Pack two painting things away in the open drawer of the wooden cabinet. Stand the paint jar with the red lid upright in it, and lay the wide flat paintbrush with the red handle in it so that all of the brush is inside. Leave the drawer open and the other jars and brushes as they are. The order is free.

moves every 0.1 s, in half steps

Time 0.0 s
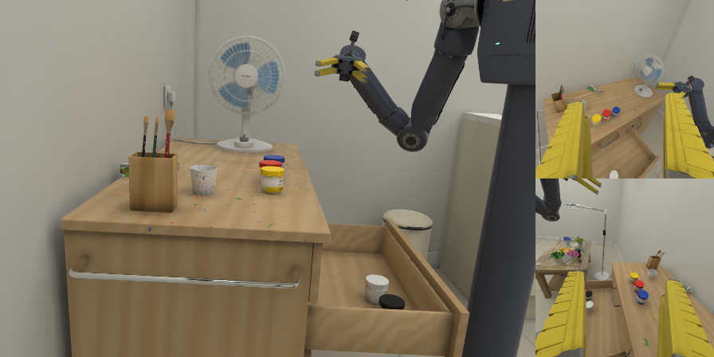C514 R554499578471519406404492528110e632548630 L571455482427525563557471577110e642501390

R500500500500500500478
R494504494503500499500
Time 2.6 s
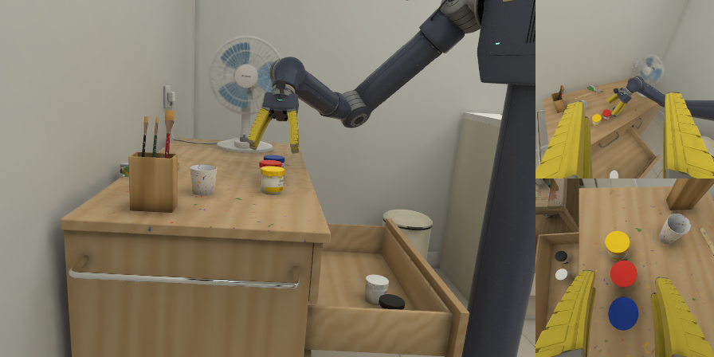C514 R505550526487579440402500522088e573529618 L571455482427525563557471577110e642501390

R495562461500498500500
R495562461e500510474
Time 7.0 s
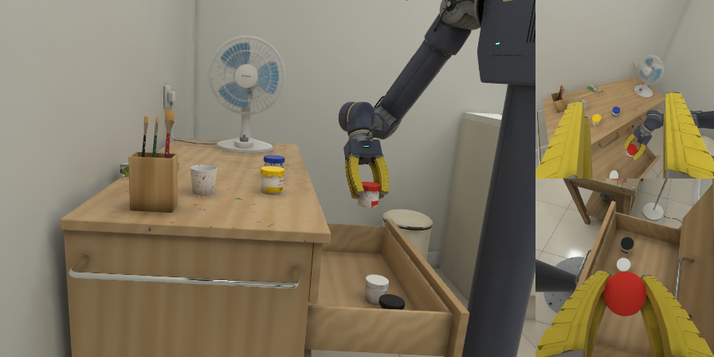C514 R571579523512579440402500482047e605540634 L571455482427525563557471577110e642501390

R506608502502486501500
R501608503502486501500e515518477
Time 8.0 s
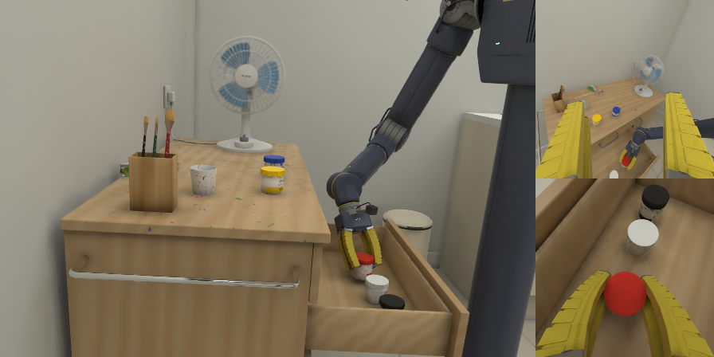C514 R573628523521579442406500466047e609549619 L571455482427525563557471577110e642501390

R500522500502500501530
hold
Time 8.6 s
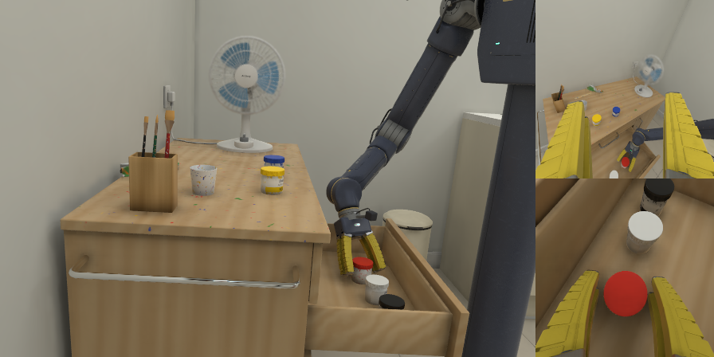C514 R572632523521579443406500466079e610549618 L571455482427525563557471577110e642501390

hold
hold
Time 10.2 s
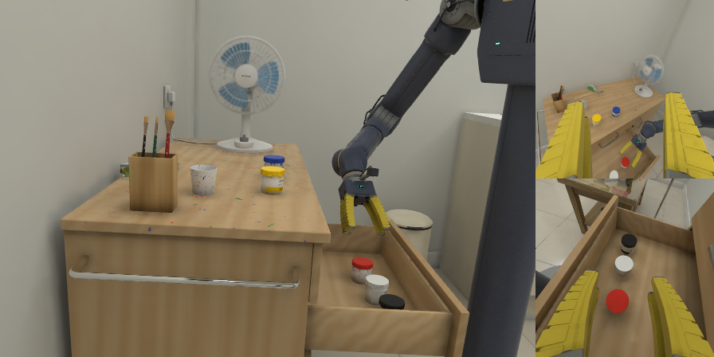C514 R571602523512564424402494479079e606538638 L571455482427525563557471577110e642501390

Re450468515
Re449468512
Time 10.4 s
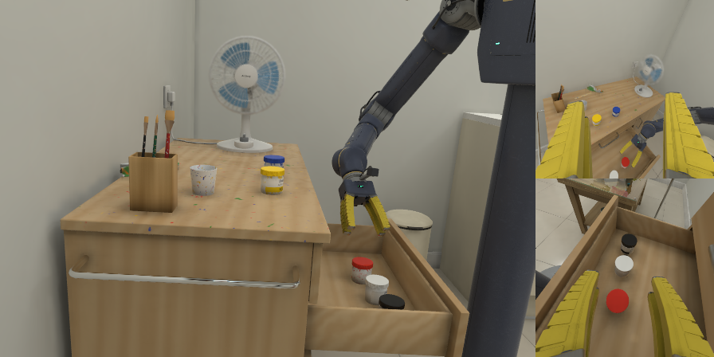C514 R571602523512564424402494479079e600534640 L571455482427525563557471577110e642501390

Re451468509
R500494500496502499460e460470510
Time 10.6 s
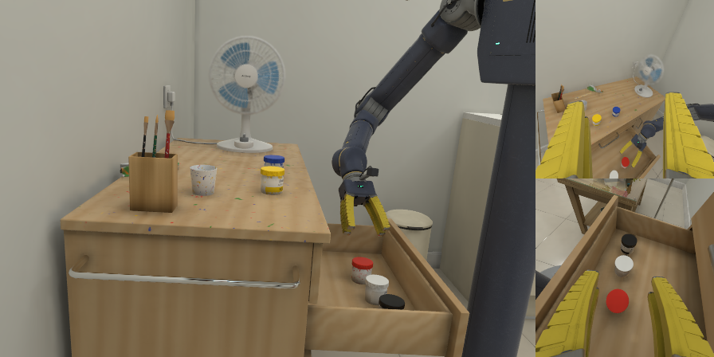C514 R571602522512564424402494480079e595531641 L571455482427525563557471577110e642501390

R498478499484508499460e494482520
R496460499474516500460
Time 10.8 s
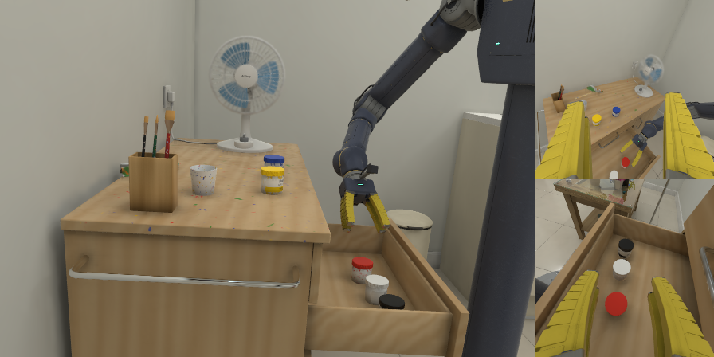C514 R571599522509558419402493484077e593529643 L571455482427525563557471577110e642501390

R494448498468520501500
R489440498468524501461
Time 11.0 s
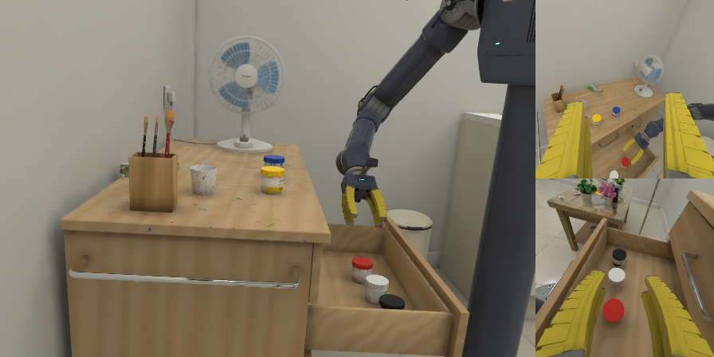C514 R570593522502548412401491493054e599529646 L571455482427525563557471577110e642501390

R488432497469526499500
R486424496469526499500
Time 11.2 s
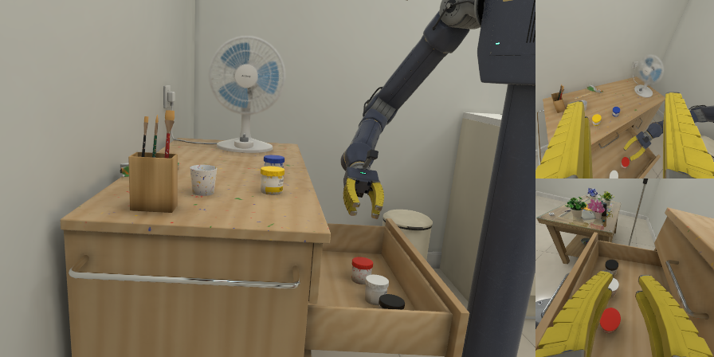C514 R569585522493538408400491504040e605530648 L571455482427525563557471577110e642501390

R482420495472528499500
R477416492473530497500
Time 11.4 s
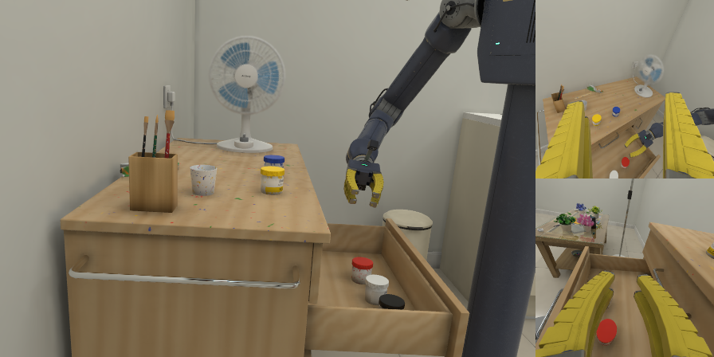C514 R566577522484530406401493515034e611531650 L571455482427525563557471577110e642501390

R472412489473530497500
R465412487474530495500
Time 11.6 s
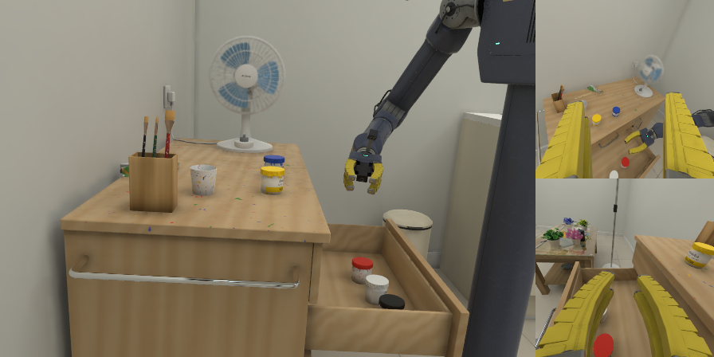C514 R563567521473521406404496526034e616532651 L571455482427525563557471577110e642501390

R455410481476532494500
R447412475477532495500e430476497
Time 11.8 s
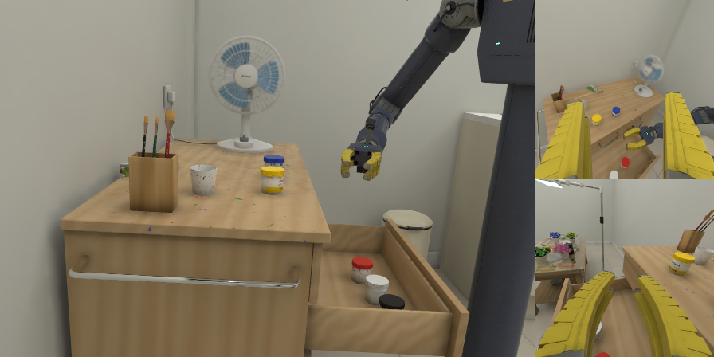C514 R558558518463514408407501538034e610530652 L571455482427525563557471577110e642501390

R438418474478532493500e447494479
R434424469479532491500
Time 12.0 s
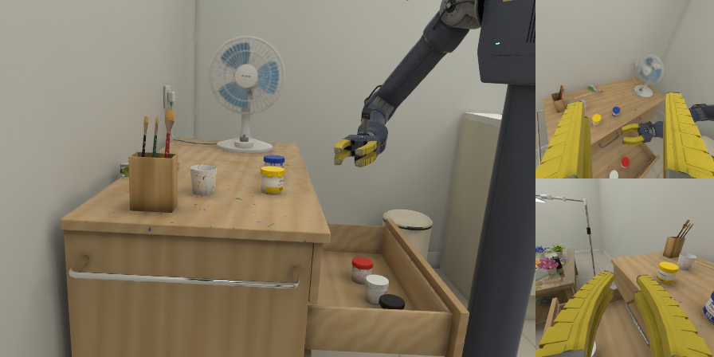C514 R553551516455509411411506546034e604528650 L571455482427525563557471577110e642501390

R420432465482532491500
R414442460484530487500
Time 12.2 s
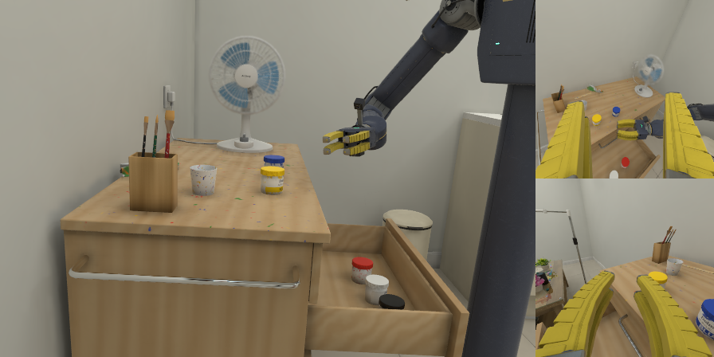C514 R542542512443505418419514557034e598530645 L571455482427525563557471577110e642501390

R410452458487528487500
R408460454490528486500
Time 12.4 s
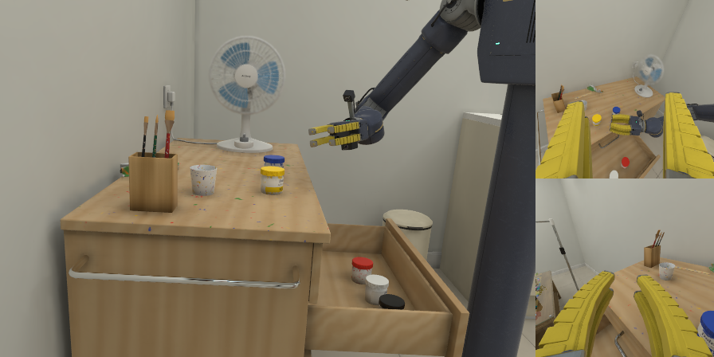C514 R532537507435504424426521564034e593532637 L571455482427525563557471577110e642501390

R405470452495526485500
R402476453498524482500
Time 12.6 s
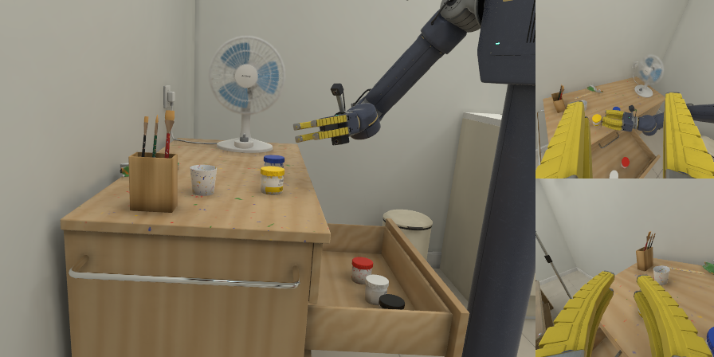C514 R524535503430506429432525569034e587534629 L571455482427525563557471577110e642501390

R402482453500522481500
R403484451503520481500
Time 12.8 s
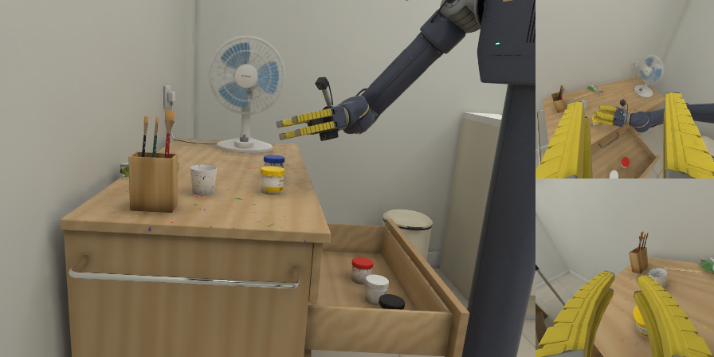C514 R513533498425511435440530574034e580534619 L571455482427525563557471577110e642501390

R401486450504518479500
R400486452507518478500
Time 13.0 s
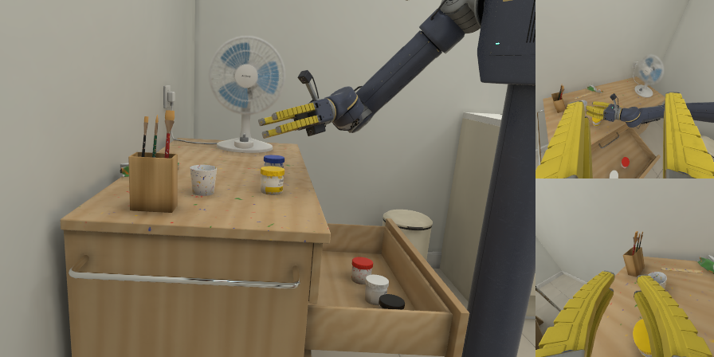C514 R500531491421519442450534579034e573532610 L571455482427525563557471577110e642501390

R402486453508516477500
R402486453509516475500
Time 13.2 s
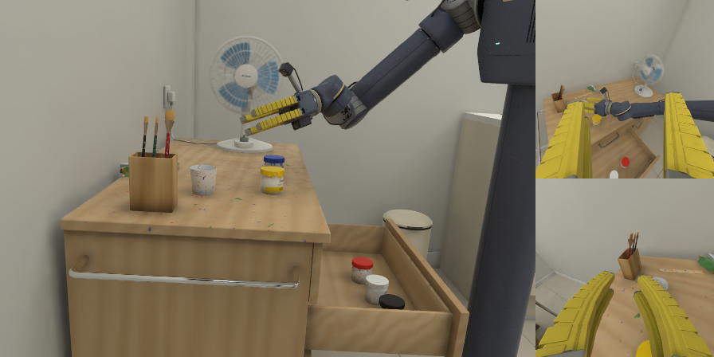C514 R492530487420526446455535582034e565528600 L571455482427525563557471577110e642501390

R402488453511514472500
R405488452513514473500
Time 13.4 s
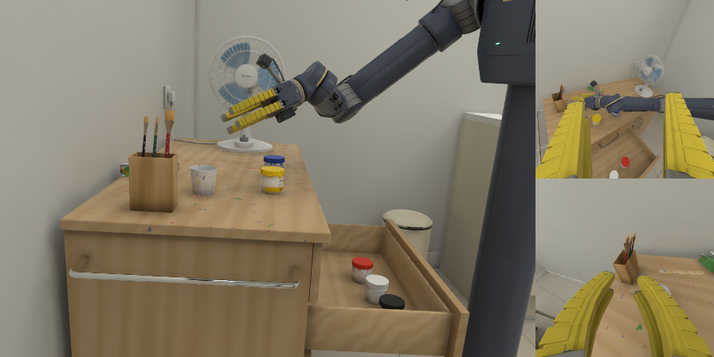C514 R478528481421538453465536587034e558522590 L571455482427525563557471577110e642501390

R415488459512512474500
R432490465511510476500
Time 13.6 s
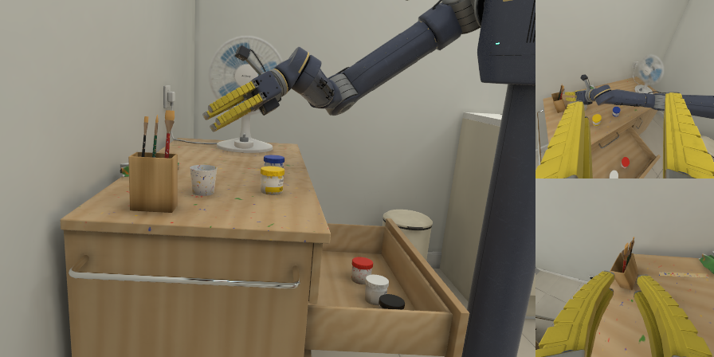C514 R469527476423548458472535589034e552516580 L571455482427525563557471577110e642501390

R452492478508508481500
R471496486505504489500
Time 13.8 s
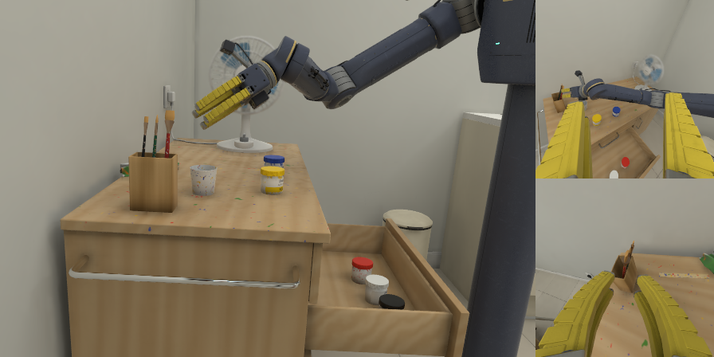C514 R465526474425553461477535591034e549510574 L571455482427525563557471577110e642501390

R486500496
R496500499501502498500
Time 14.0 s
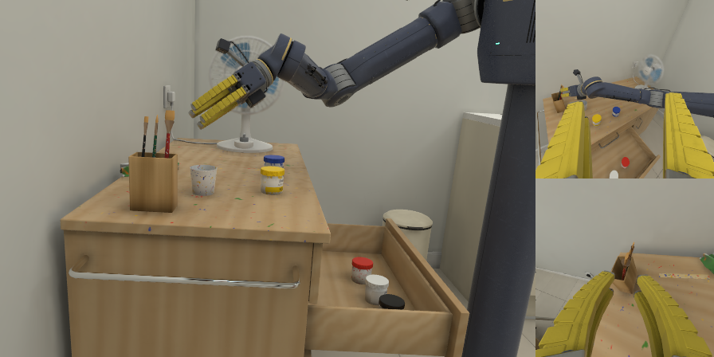C514 R464526474426554461477534591034e548509572 L571455482427525563557471577110e642501390

hold
hold
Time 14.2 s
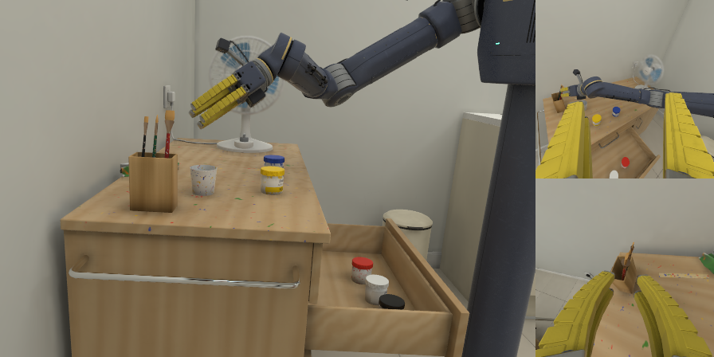C514 R464526474426555462478534591034e548509571 L571455482427525563557471577110e642501390

R491508496
R480516490499500502500
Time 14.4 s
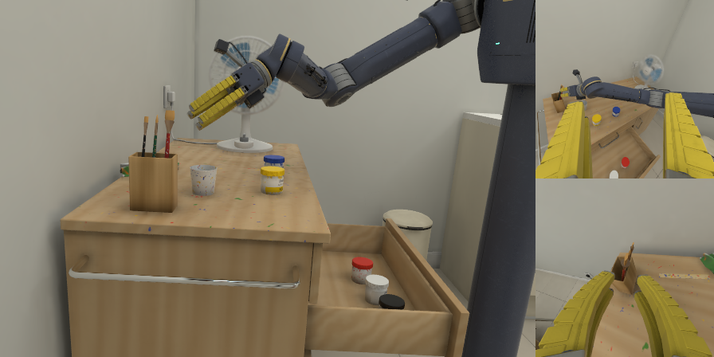C514 R462527473425555462478534591034e548509571 L571455482427525563557471577110e642501390

R467524481501500503500
R459530478501500503500
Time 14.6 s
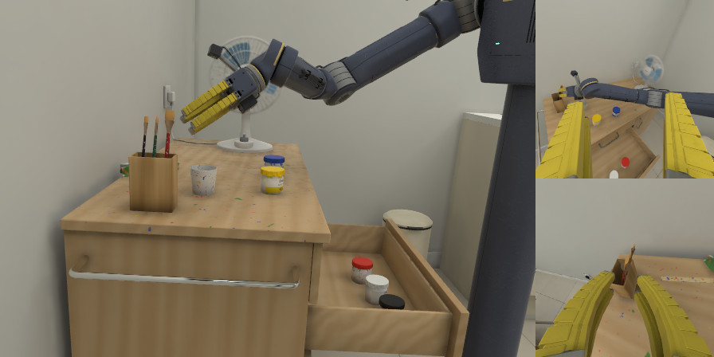C514 R458530471425554462478534591034e548507568 L571455482427525563557471577110e642501390

R461530479501500503500
R469524485501502503500
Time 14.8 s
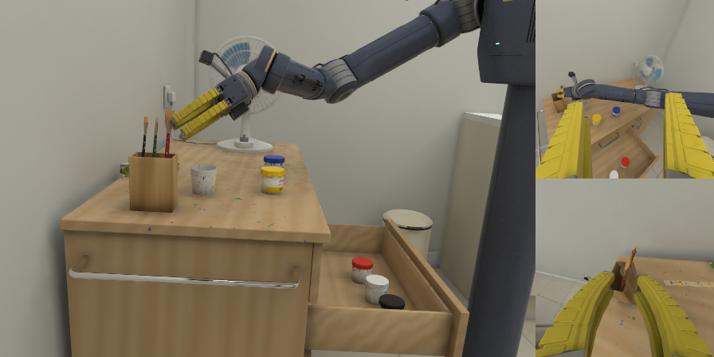C514 R455532469425553462478533592034e548506564 L571455482427525563557471577110e642501390

R479516489
R487510491
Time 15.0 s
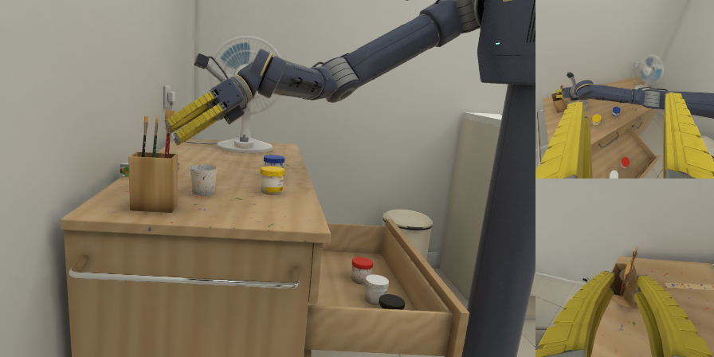C514 R452534468424553463478533592034e548505560 L571455482427525563557471577110e642501390

hold
hold
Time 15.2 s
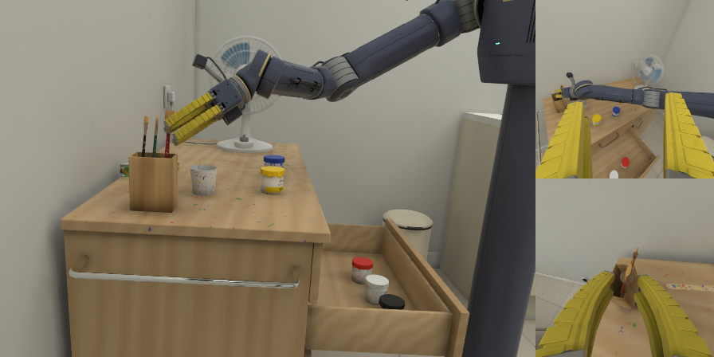C514 R452534467424553463478533592034e548504559 L571455482427525563557471577110e642501390

R500502500499500502474
hold
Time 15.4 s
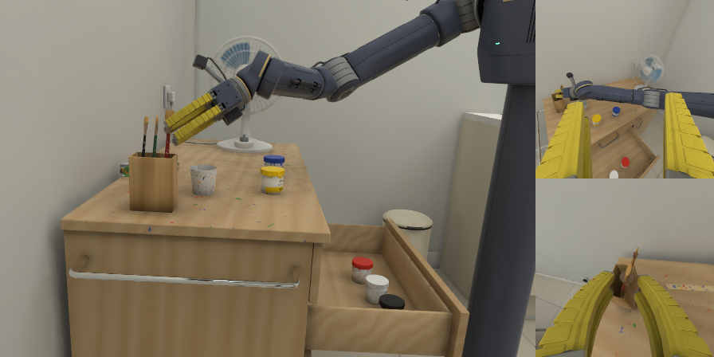C514 R452535467424552462478533592034e548504560 L571455482427525563557471577110e642501390

R499500502500500500500
hold
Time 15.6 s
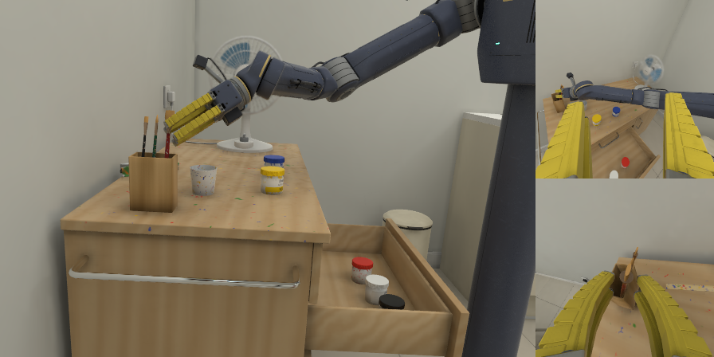C514 R452535468424552462478533592034e548504560 L571455482427525563557471577110e642501390

R500500500
hold
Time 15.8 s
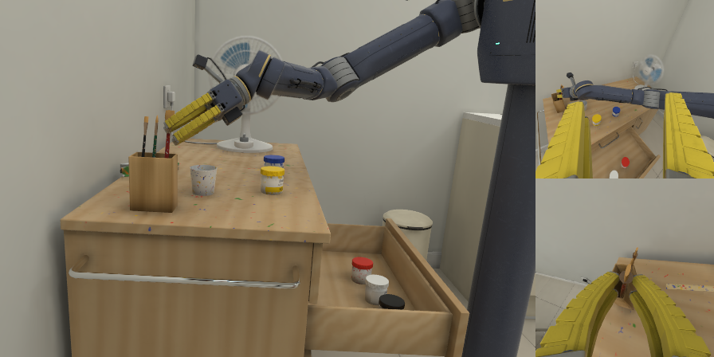C514 R452535468424552462478533592013e548504560 L571455482427525563557471577110e642501390

hold
hold
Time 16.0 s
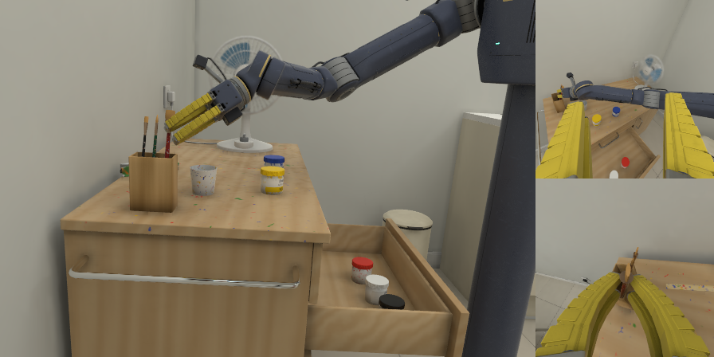C514 R452535468424552462478533592011e548504560 L571455482427525563557471577110e642501390

R500498500
R501492503
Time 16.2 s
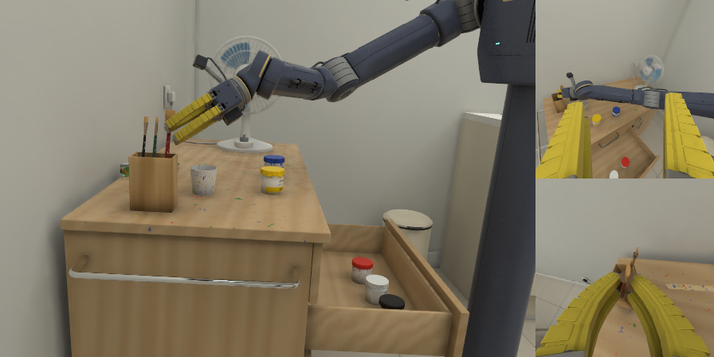C514 R452534467424552462478533592011e548504560 L571455482427525563557471577110e642501390

R500482507
R500466514
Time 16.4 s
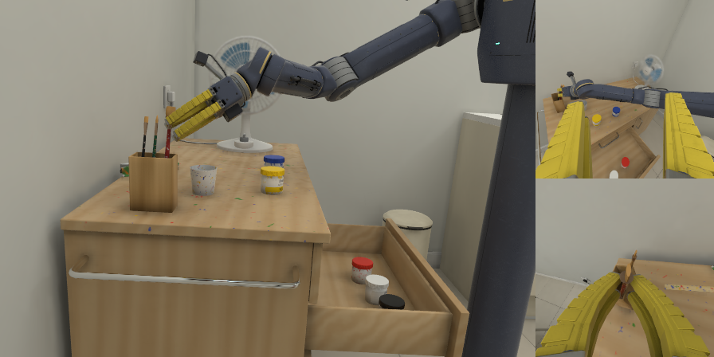C514 R452532469424552462478533592011e547504561 L571455482427525563557471577110e642501390

R501450517
R499434523
